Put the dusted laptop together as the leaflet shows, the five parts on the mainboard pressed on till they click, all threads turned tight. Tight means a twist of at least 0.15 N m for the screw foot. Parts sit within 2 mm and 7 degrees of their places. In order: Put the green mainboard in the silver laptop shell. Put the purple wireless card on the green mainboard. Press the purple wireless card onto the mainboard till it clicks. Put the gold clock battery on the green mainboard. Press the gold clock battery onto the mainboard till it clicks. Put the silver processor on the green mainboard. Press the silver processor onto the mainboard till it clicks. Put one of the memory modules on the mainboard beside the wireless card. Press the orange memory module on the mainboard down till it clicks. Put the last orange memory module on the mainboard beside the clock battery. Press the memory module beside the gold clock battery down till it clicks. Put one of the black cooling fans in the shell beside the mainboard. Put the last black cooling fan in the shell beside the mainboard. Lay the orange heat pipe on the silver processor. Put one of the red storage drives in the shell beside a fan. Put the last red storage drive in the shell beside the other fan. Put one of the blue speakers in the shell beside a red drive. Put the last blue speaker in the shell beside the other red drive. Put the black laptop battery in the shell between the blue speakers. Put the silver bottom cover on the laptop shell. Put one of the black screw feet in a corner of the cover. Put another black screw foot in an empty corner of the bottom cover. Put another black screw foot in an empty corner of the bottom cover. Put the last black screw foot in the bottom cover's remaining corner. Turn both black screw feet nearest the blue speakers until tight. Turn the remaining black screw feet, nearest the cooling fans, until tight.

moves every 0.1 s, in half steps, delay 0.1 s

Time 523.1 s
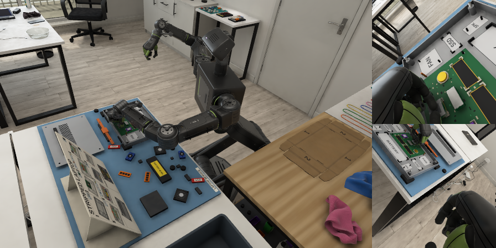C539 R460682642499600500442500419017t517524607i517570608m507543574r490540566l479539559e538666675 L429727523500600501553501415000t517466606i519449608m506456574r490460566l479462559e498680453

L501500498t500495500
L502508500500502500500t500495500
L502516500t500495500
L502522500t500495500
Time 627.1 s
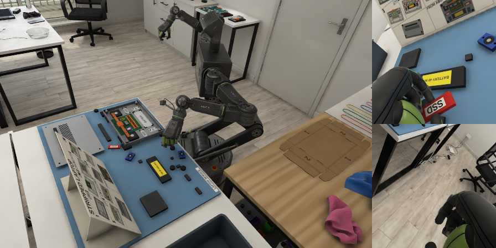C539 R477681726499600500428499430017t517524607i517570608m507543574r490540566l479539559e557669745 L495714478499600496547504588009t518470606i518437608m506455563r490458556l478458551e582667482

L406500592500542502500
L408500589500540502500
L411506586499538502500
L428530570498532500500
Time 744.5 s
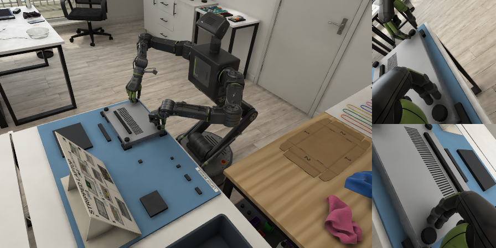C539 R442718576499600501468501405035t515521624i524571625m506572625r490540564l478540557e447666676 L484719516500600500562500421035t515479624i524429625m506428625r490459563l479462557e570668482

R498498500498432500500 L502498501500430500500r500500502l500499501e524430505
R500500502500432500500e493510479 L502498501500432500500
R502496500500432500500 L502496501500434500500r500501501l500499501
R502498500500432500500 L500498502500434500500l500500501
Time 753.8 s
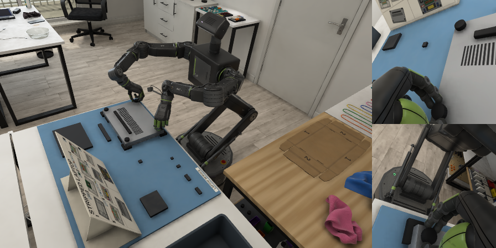C539 R443719576500600499596500530020t515528625i525562626m506564626r490540566l478539560e445664634 L484720516500600500528500596021t515472625i524435625m506436625r490460566l478461559e546650492

R500498500500522500500t501509497i498494497m500495497r500500498l501500498 L502500501500522500500t500499499i500499500m500499500e519494492
R500500500500564502500t501514496i499491497m499494496r500500497 L502500501500564502500t501492498i500500499m500501499r500500499
R500498502499596502500t501512497l501500497e489498585 L500498502500596502500t501487497i499503499m500503498r500500497l501500498e588500463
R500496502498608500500r500500497 L502496501500606500500t500487497i499505499m500505498
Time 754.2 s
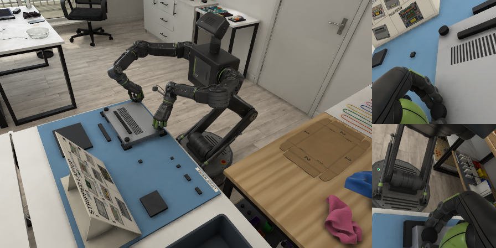C539 R442719576499600500600501499018t515530624i524562626m506563625r490540564l479539558e444664639 L484720516500600500557500583021t516471624i524436625m506436625r490460566l478461559e552649490

R500498500498606499500r500500497l500500498e498492599 L502496500500604500500t500487497i499506499m500506498r500500497l501499497
R500498500498596499500l500500498 L500498500500596502500m500507497r500500497e576504482
R500496500498588499500r500500497l500500498 L500498500500588502500l500500498
R500496502498578500500 L502498500500576502500t499489497r500500497l500500498e538498495
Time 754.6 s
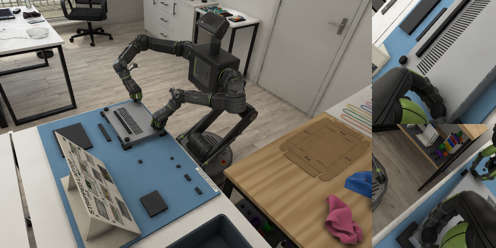C539 R442719576499600500573501432017t515530624i525562626m506563625r490540561l479540555e444662659 L484720516501600500597499523019t516470624i524436625m507436625r490459562l479460556e570650484

R500498502498568500500t502512497r500501497l500501498 L502498500500566502500
R500498500498562500500e512466534 L502498500500562500500t499490498i499504499m499506498r500499497l500499498
R500498500500562500500 L500498500500562500500t499492498m499505498l500499498e500508498
R500496502500562500500r499501498l500501498 L500498500500562500500r500499497l500499498
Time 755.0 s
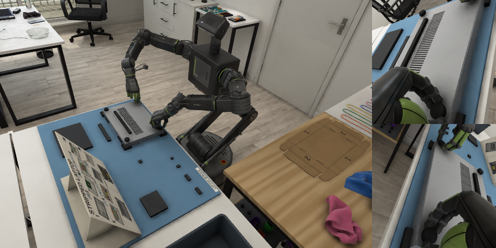C539 R442719576498600500530500405017t515530624i525562626m506562625r490541558l479540553e446657670 L484720516501600500596499474019t515470624i524436625m506436625r490459559l479459554e575651483

R500498502500562498500 L500498500500562500500t499490497m500506498l500499498
R500498502500562498500e509468504 L502498501500562502500t499489497i500505499r500499498
R502498501500562500500r500502499l500501499e503494503 L502496501500564502500t499488496i499506498
R502498501500562500500e497516503 L502496501500564500500t499490498i499505499r499499499
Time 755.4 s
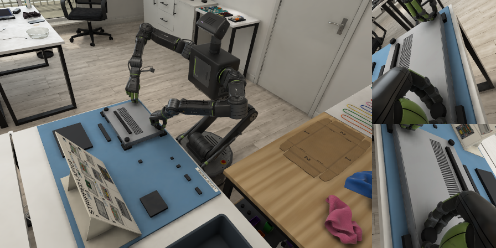C539 R442719576499600500485500401017t515530624i525562626m506562625r490542556l478541551e449649673 L484720516500600500575500434019t515470624i524436625m506436625r490458556l478458551e573656482

R500498502500564500500 L500498502500564500500t499493498i499504499m500505498r499499499
R500498502500572500500 L500498502500572500500
R500498502500584500500t502507498i498494498m501497499 L502498501498582500500t499491498r500499500e428516517
R500498502500594500500t502508498i498493498m501496499 L502498501499592502500t499492498
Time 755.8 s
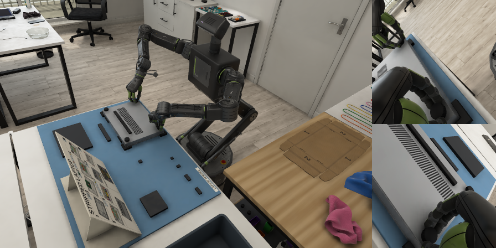C539 R442719576499600500438499422017t515530624i525562626m506563625r490543556l478542551e448651671 L484720516500600501532500405019t515470624i523436625m506436625r490457556l478458551e564662483

R500498502500600500500t502510497i498492497e492486412 L502498501500600502500e411506533
R500498502500606500500t501512496i498491497m500495498 L502498501500606500500
R500498502500608500500e502494395 L500498502498608500500t499490497m500506497e409498548
R500498502500596502500i498492498 L500498502498594499500t500489497i500505498
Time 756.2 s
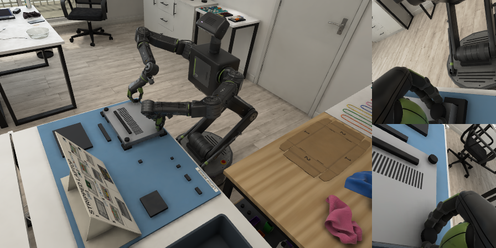C539 R442719576499600499401499485018t515529624i525562625m507562625r490543556l478542551e446649654 L484720516499600501459501409019t515471624i523437625m506436625r490457556l478458551e546664490

R500496502500554502500t502513497 L502496501498554499500t500488496m500507497
R500496502500518500500t502510497i498494498m500497499
Rt503509498i498495498 Lt499489497i499504499m500506498
L502496501500500500500t499492498i499502499m500504498
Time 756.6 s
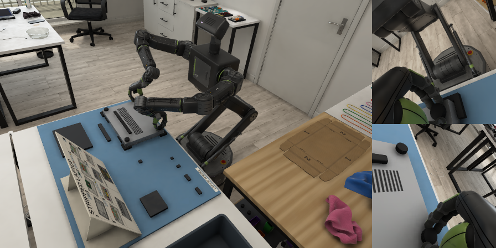C539 R442719576499600499402499520018t515528624i524561625m507562625r490543556l478542551e446649642 L484720516500600501431500428019t515471624i524437625m506437625r490457556l478458551e537664496

Rt502510497i499494498
hold
Rt501511497
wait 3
R500496502500498500500t501507499i499496499m500498500 L502494501t500495499i500502500m500503499
R500496502500488500500t500502500i500499500m500499500 L502492501500490500500t500499500i500501500m500501500
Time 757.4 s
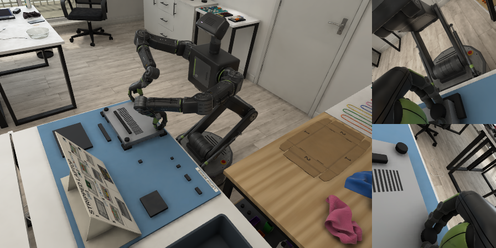C539 R442719576499600499402499519018t516529624i524562625m507562625r490543556l478542551e446649642 L484720516500600501431500428020t514471624i524437625m506436625r490457556l478458551e537664496

R500494502500452500500t500499500i500502500m500502500 L502492501498452500500t500501500i500498500m500498500
R502492501500414500500t500497500i500504500m500504500e496494579 L502492501498414500500t500503500i500496500m500496500e562496465
R502494501500396500500t499494500i500509500m500509500r500499501l500500501e500498598 L502494501500396500500t500506500i500493500m500494500r500501501l500500501e582492456
R502496501500392500500t499493500i500509500m500508500r500498504l500498503 L502496501500392500500t501506500m500494500r500502503l501502503
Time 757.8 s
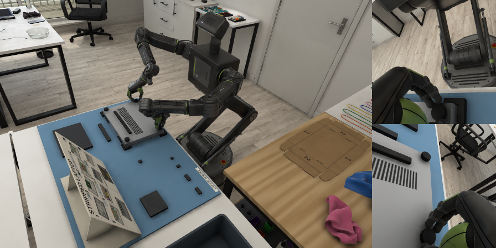C539 R442718576499600499403499476024t516526624i524564625m507565625r490543556l478542551e446648651 L484719516500600499468500405025t514473624i524434625m506433625r490457556l478458551e544663491

R502498501498398500500t499497500i500506500l501498505 L502500500500400500500r500503504l501503504e586496465
R502498501498408500500r500498506l500499503e512502569 L500498500500408502500i500498500r500501506l500501504
R500500502500418500500r500499504l501499504 L500498500500418502500r500501504l500500503e572482483
R502500501500428500500l501499504e509498529 L502500501502428501500l500500503
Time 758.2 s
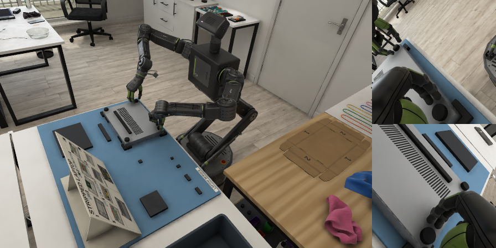C539 R442718576499600500443499418035t515521624i524572626m507572625r490540561l478540555e447649669 L484719516500600500539499408035t515478624i524429625m506428625r490460561l478460556e562662484

R500496500498434500500r500500502 L502496501500434502500r500500502
R500496500498436500500r500500502l500500502 L500498502500436500500r500500502
R499500502500436500500r500500502l500500501e496514501 L500498500500438500500r500500502l501500502e525462502
R500498500500438500500r500500502 L500498500500438500500r500500502
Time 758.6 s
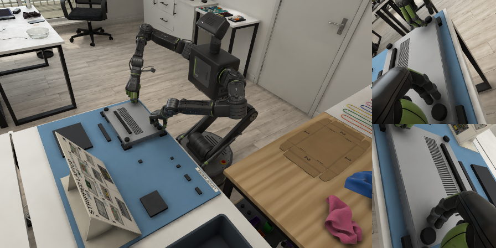C539 R442718576499600500490500401035t515522624i524572626m507572625r490540564l479539559e449650674 L484719516500600500578500437035t515478624i524429625m506428625r490460564l478461558e572657482

R502498500498438500500 L502498501500438500500e511448510
R502500501498438500500 L503498503500440500500e504460509
R502498501500438500500 L503496503500440500500e501486504
R502498500500440500500 L500498502500440500500e497514497
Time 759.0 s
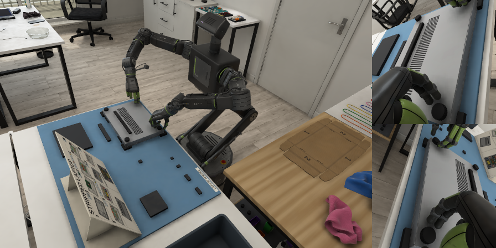C539 R442718576499600499535500406035t515522624i524572626m507572625r490540566l479539559e447656671 L484719516500600500597500478035t515479624i524429625m506428625r490460566l479461560e575647484

R504498499500440500500 L500498498500438500500e490528494
R502498500500428502500 L500498498500428500500
R500498500500416502500e492512430 L500498500500416500500
R500498502500408500500 L500498500500406500500
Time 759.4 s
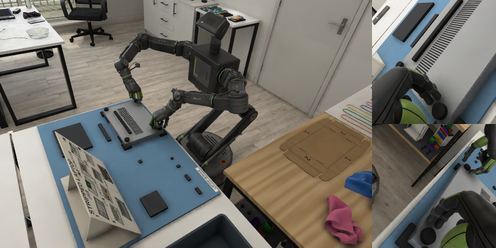C539 R442718576499600499576500435035t515522624i524572626m507572625r490540566l479539559e444661662 L484719516501600500596499528035t515479624i524429625m506428625r490460566l479461560e573650483

R502498501500398500500 L500498500500398500500
R502500501500392502500e507504398 L500498502500394500500e401490533
R502502500500392502500 L500500502500392498500
R500500502502416501500 L502500501498414499500
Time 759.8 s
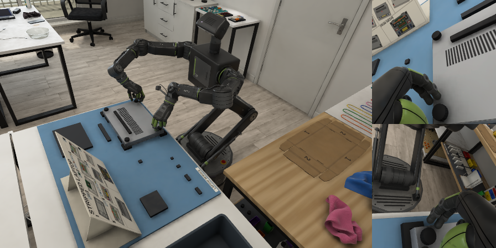C539 R442718576500600498600500506035t515522624i524572626m507572625r490540566l479539559e444663643 L484719516499600501551500586035t515479624i524429625m506428625r490460566l479461560e556649488

R500500502502458501500 L503502503498458499500
L503500503500488498500
hold
hold
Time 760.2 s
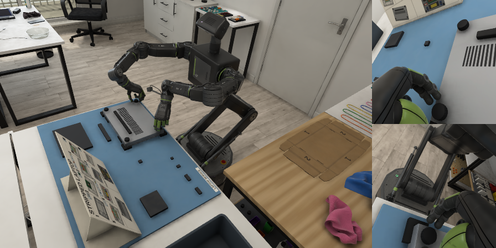C539 R443719576500600499594500533035t515522624i524572626m507572625r490540566l479539559e446664633 L484720516500600500524500597035t515479624i524429625m506428625r490460566l479461560e546649493

R502500501500502502500t500505500i499494500m500495500 L502500500500502500500t500495500i500503500m500504500
R502500501500504502500 L502502500500504500500
Rt500505500i500494500m500495500 L502500500500504500500t500495500i500503500m500504500
R500498502500504500500t500504500i500494500m500495500 L500498502500504500500t500496500i500503500m500504500
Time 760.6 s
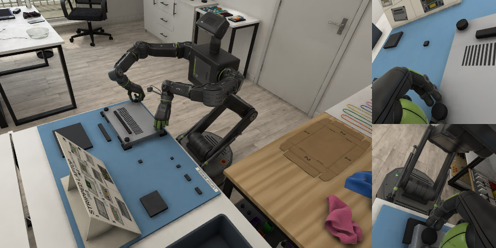C539 R443719576499600500595501532026t515526624i523567626m507568625r490540566l479539559e445664634 L484720516500600500526500597028t515474624i524431625m506432625r490460566l479461560e546650492

Rt500504500i500494500m500495500 L500498502t500496500i500503500m500504500
R502498500500504500500t500504500i500494500m500495500e502492500 L500498502500504500500t500496500i500503500m500504500
R502498500498504500500t500502499i500498499m500499499e500494500 Lt500501500i500503500m500504500e504496499
R502498500498510500500t500507498i499496498m499498498r500500499l500500499 L502498500500510500500i500503501m500505500
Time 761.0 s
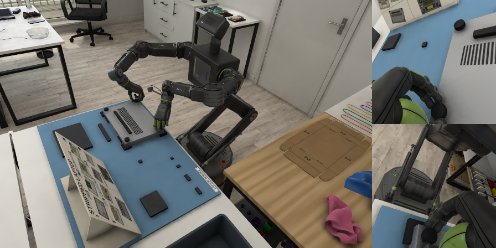C539 R443719576499600499596501529021t515528625i524563626m507564626r490540566l479539559e445663634 L484720516500600500528500596022t515472625i524435625m506436625r490460566l479461560e547649492

R500500502500546500500t501512497i499494498m499496498r500500497l500500497 L500498500500546500500i500504501m500499500
R500498502500586500500t501513497i499493498m499495498l501500497e488500571 L500498502502586501500i500505500e576502466
R502498501498604500500r500500497 L503498503502604501500t500496499i500502499m500502499
R502498500498606500500m500494498r500500497l501501498e497494599 L505498503500606502500t501491498i499503498m500506498r500500499l500500499e596508469
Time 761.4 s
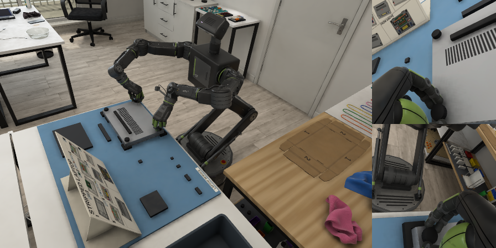C539 R442719576498600500597501477019t514529624i524562625m506564625r490540563l479539556e444663648 L484720516501600501573499569022t515473624i524437626m506436625r490460566l479461560e560650486

R500498500498598499500l501501498 L502498501500600502500t501487497i499505498m500508498r500500497l500500497
R500498500498590499500r500500497l500500498 L502498501500592500500t501487497i499507498e559498490
R500498500498582500500r500500497l500500498 L502498501500582502500t500489497i499508498m500508498r500500497
R500498502498572500500e510478553 L503498503502570501500r500500497l501499498
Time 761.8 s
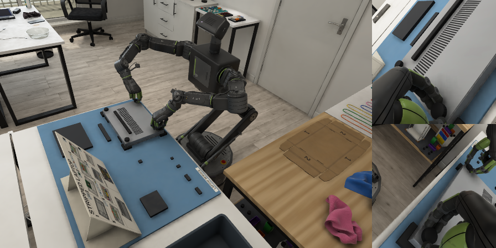C539 R442719576499600500566501425019t515529624i524562625m506564625r490540560l479540554e444662662 L484720516501600500599499513019t515470624i524436625m506437626r490460563l479460557e572650484

R500498500498564500500t502512497i498493498r500501498l500501498 L502498501502564501500m500508497l501499498
R500498500498562500500e513462528 L502500501500560500500r500500497l501499498e502504500
R499498502500560500500 L502498501500558500500r500499497l500500498
R499498502500560500500r499501499l500501499e512454509 L502498501502558500500
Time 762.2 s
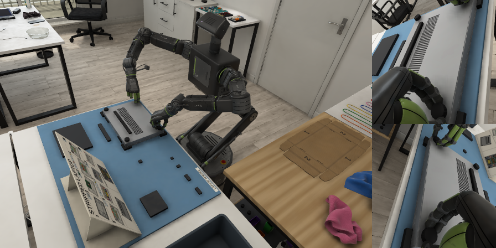C539 R442719576498600500524500403019t515529624i524563626m506564625r490541558l479541552e447656671 L484720516500600499594500467019t515470624i524436626m506437626r490460560l479459555e575650483

R500498502500558500500 L502500501502558500500r500499497l500500498
R500498502500558500500e508468498 L503498503502560500500
R500498502500560498500r500501499e500500500 L503498503502562500500
R500498502500562498500e494526499 L503498503500562500500r499499499l500499499
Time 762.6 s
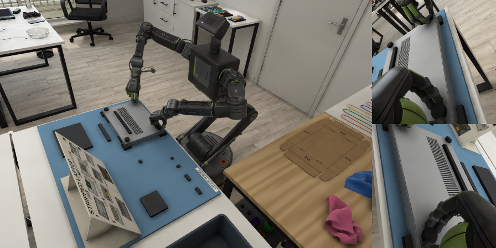C539 R442719576498600500480500402019t515530624i524563626m506564625r490541557l478542551e449647672 L484720516500600500571501430019t515471624i524436626m506437626r490459557l479459552e573657482

R500500502500564500500e490530492 L503498503500562500500
R500498502500572502500 L504498501500572498500
R500498502500586502500 L504498501500586498500e425514520
R500498502500596500500 L502498501500596500500
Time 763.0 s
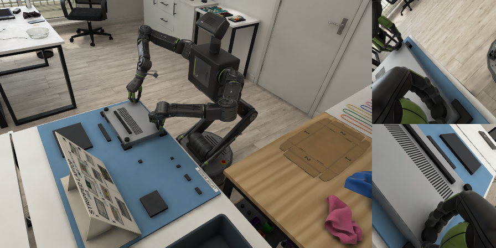C539 R442719576498600500434499424019t515530624i524563626m506564625r490542556l478542551e447651670 L484720516500600500528500404019t515471624i524437625m506437626r490458556l478458552e563662484

R499498502500604500500e491490408 L502498501500602500500e410508537
R499498502500608500500 L504498501500606500500t501490497i499505498m500506497r500499499l500500499
R499498502500608502500e502496395 L504498501498608500500t501492498i499504499m500505498e415498549
R501498504500584502500 L502498501500584500500
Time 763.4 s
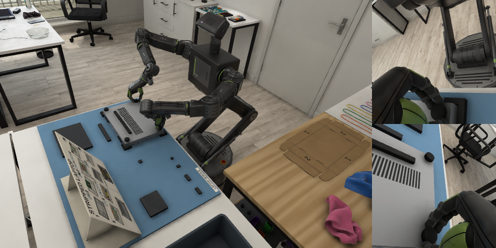C539 R442719576499600499400499491019t515529624i524562626m506563625r490542556l478542551e445650652 L484720516500600501453501412019t514472624i524437625m506438625r490458556l478458551e544664491

R501498504500542502500 L502498500500540498500i500503499
hold
hold
R501496504500496500500t501509498i499495499m500497499r500501500 L504496499t500492498m500504498
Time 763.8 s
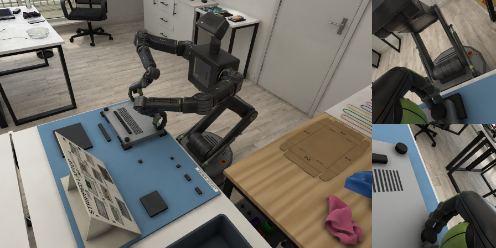C539 R442719576498600499402499520019t515529624i524562625m506563625r490542556l478542551e446650642 L484720516500600501430501428019t515472624i524437625m507438625r490457555l478458551e537664496

R501496504500488500500t500503499i500498499m500499499 L504496499498488500500t500497500i500501500m500501500
R500494502500452500500t500499500i500501500m500501500r500499500 L502494501498450500500t500501500i500499500m500499500
R500494502502412500500t500497500i500503500m500503500r500499500e497494583 L502494501500412500500t500503500i500496500m500497500e562498459
R502494501500392500500t499496500i500505500m500506500 L502494500500394500500t501505500i500494500m500496500
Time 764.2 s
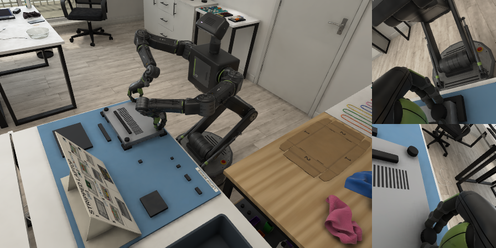C539 R442719576499600499400499496021t516527625i524563626m506564625r490542556l478542551e446650646 L484720516500600500449500414022t514473624i524437625m507436626r490457555l478458551e539664494

R502496501500390500500t499493500i500509500m500507501r500500503l500499501e506506605 L502494500500390500500t501507500i500492500m500491499r500501504l501501504e592492454
R502498501500398500500t499496500i500507500r500499504l501498505 L500496502500398502500t501504500m500493499l500501503
R502496501498406500500r500499508l500499504e512500571 L500496502500406502500m500496500r500502507l501502506e584486474
R500496502498414500500m500502500r500499506l500499503 L500496502502414501500r500501503l500500503
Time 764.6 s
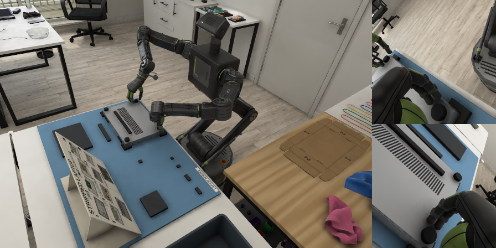C539 R442719576499600501430500429035t515521625i524572626m506571626r490541560l479540554e447651666 L484720516501600499522499403035t515479624i524428625m507428625r490458559l478459554e557662485

R500496502498424500500l500500502 L502496501502426501500l500500503
R500496500498432500500r500500502 L502498501500434502500r500500502l500500502e546480493
R500496500498436500500l500500502 L500498502500436502500r500499503e537462500
R499498502498438500500r500500501e498512500 L500496500500438500500r500500502
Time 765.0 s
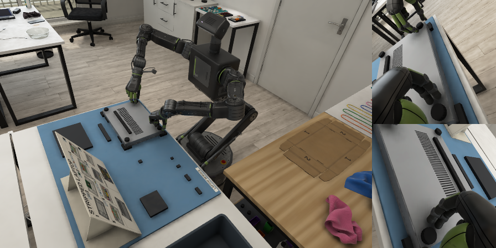C539 R442718576498600501478500402036t515521625i524572626m506572625r490540565l478540557e448651673 L484720516500600500570500429036t515479624i524428625m507428626r490459563l478460558e570659482

R500498502498438500500l500500502 L500498502500438500500r500500502l501500501
R500496500498436500500 L500496502500438500500
R502498501500438500500e489532480 L502498501502438500500
R504498499500440500500 L502498501500440500500r500501501l500501501e499484504
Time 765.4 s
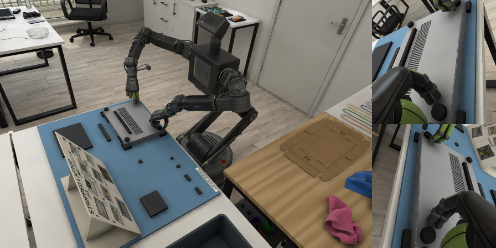C539 R442718576499600500524500403036t515521625i524572626m506572625r490540566l478540559e447656673 L484720516500600500595500467036t515479624i524428625m507428626r490459565l479460559e575649484

R504498499500440500500l501499501 L502498501500442500500e499518496
R502498500500438500500 L502498500500438500500r500500501e492532494
R500498500500428502500 L500498500500428500500
R500498502500418502500e492510430 L498498500500416500500
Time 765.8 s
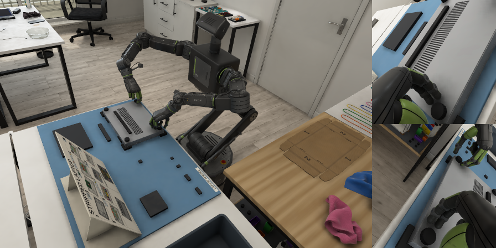C539 R442718576499600499571500429036t515521625i524572626m506572625r490540566l479539560e444662662 L484720516500600500598499520036t515479624i524428625m507428626r490460566l478461560e573650483

R500500502500408502500 L498498500500406500500
R500498502500398502500e500504402 L500496500500398500500
R502498500502392500500 L500496500500394498500
R502500500502392501500 L502502501500390498500e397490541
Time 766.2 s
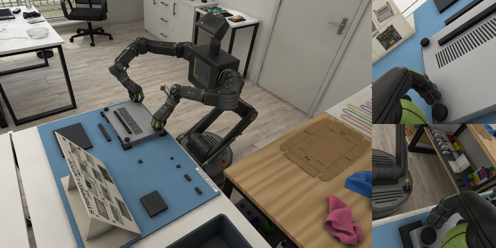C539 R442718576499600499599501485036t515521625i524572626m506572625r490540566l479539560e444663648 L484719516500600501567500574036t515479624i524428625m507428626r490460566l478461560e561649486

R502502501502416501500 L503502503498414499500
R502500501502458501500 L503500503498458499500
hold
hold
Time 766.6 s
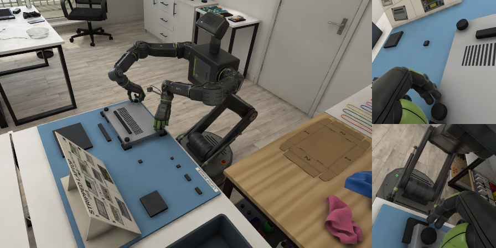C539 R443719576500600499594500533036t515521625i524572626m506572625r490540566l479539560e446663633 L484720516500600500524500597036t515479624i524428625m507428626r490460566l478461560e546649493

R500498502
L500498500
hold
R500500502 L500500500
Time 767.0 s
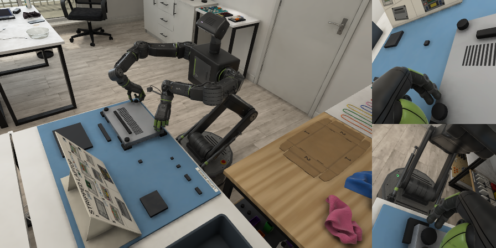C539 R443719576499600500594501533036t515521625i524572626m506572625r490540566l479539560e446663633 L484720516500600500524500597036t515479624i524428625m507428626r490460566l478461560e546649493

L500500500
hold
L500498500
hold
Rt500506500i500494500m500495500 Lt500495500i500505500m500506500
